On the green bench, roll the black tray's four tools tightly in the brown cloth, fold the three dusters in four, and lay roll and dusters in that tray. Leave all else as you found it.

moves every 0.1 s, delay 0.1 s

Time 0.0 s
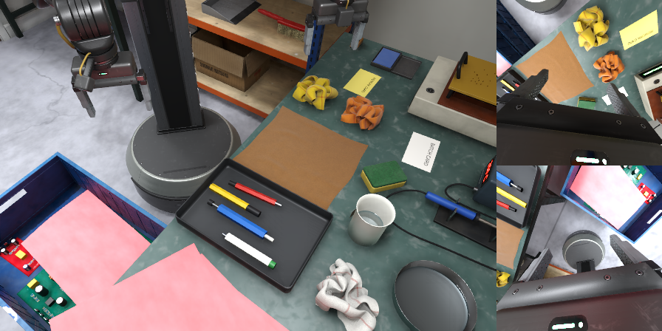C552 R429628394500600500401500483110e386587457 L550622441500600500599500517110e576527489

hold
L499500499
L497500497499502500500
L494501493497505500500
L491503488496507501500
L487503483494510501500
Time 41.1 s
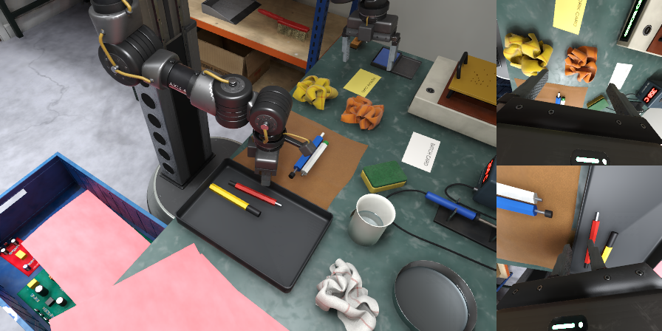C552 R508666375500600500481500402030e439601408 L579639450514598490581483444110e525600514

R489506491499519500500
R492506494499518501500
R495507497500512501500
R499508499500504500500
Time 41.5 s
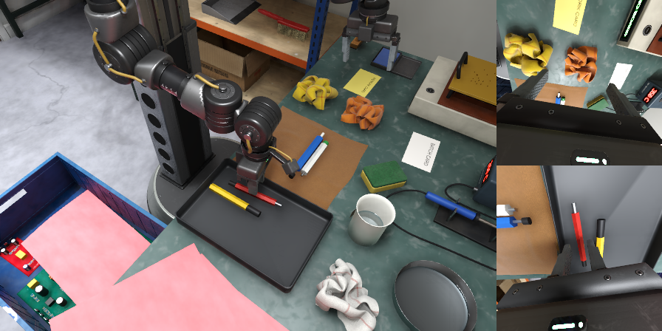C552 R503670371500600500453500412030e436601409 L579639450514598490581483444110e525600514

R500509500
R500509500
R500510500
R500511500
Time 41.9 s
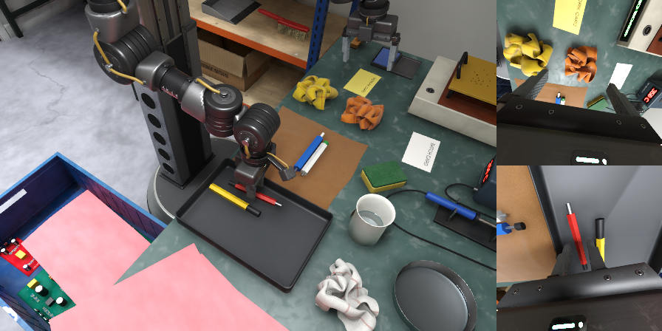C552 R502674371500600500452500413030e437601409 L579639450514598490581483444110e525600514

R500511500
R500510500
R500506500
hold
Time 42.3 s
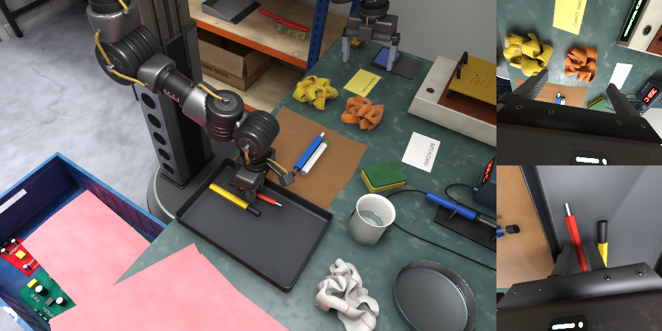C552 R502678371500600500452500412030e438601408 L579639450514598490581483444110e525600514

hold
R500500500500500500495
hold
R500500500500500500495
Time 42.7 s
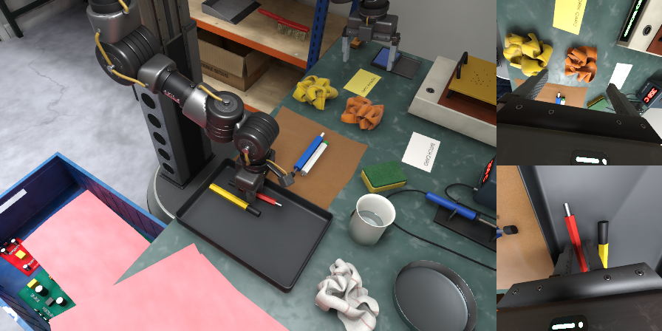C552 R502678371500600500452500412025e438601408 L579639450514598490581483444110e525600514

hold
R500500500500500500495
hold
R500500500500500500495
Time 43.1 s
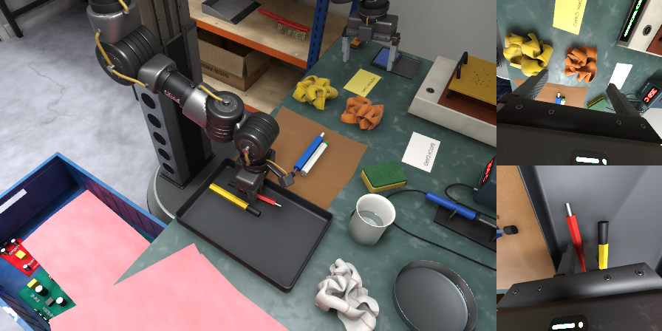C552 R502678371500600500452500412016e438601408 L579639450514598490581483444110e525600514

hold
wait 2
R500497500500500500495
R500495500
R500493500
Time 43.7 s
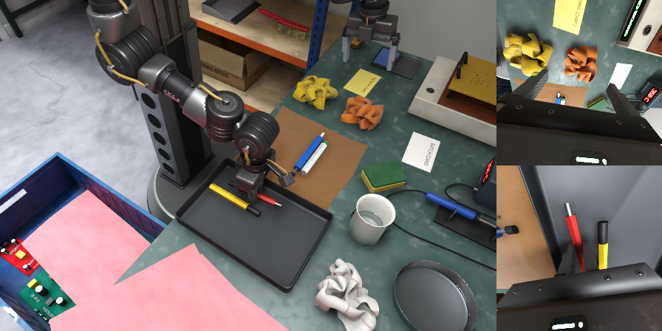C552 R502677371500600500452500412015e437601408 L579639450514598490581483444110e525600514

R500492500
R500493500
R500495500
R500496500
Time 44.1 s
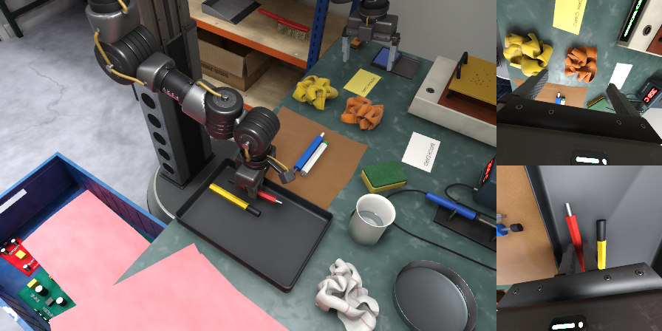C552 R502675371500600500452500412015e437601409 L579639450514598490581483444110e525600514

hold
hold
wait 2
R500493501500499500500
R501485501500498500500
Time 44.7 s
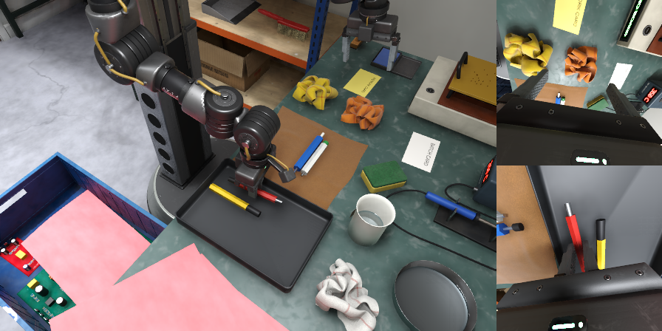C552 R502674371500600500452500412015e437601409 L579639450514598490581483444110e525600514

R501483501500497500500
R501485502500497500500
R502488502500497500500
R504491502500496500500
